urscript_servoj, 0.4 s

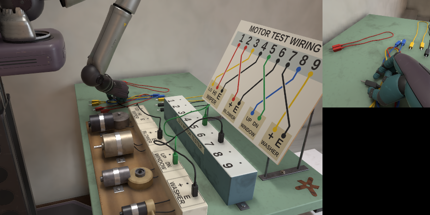R joints -5 80 -1 130 -32 -75 33, 331 162 17, -7 61 -79, 99 12 0, 10, tips 15 29 124, 15 65 125, 6 43 74, -10 40 66, -21 39 60. Torso joints 800. Base. Camera 148 -930 489, 30 85 -43, 94 -33 0
servoj([-0.0859, 1.3893, -0.0151, 2.2632, -0.5642, -1.3096, 0.5811])
rq_move(228)
set_thumb([0.015, 0.029, 0.124])
set_index([0.015, 0.065, 0.125])
set_middle([0.006, 0.043, 0.074])
set_ring([-0.010, 0.040, 0.066])
set_little([-0.021, 0.039, 0.060])
set_torso([0.800])
set_base([0.000, 0.000, 0.0000])

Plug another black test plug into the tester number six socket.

servoj([-0.0946, 1.4153, -0.0072, 2.2399, -0.5437, -1.3074, 0.5683])
rq_move(229)
set_index([0.015, 0.064, 0.125])
set_little([-0.021, 0.039, 0.059])
set_base([0.000, 0.000, -0.0001])
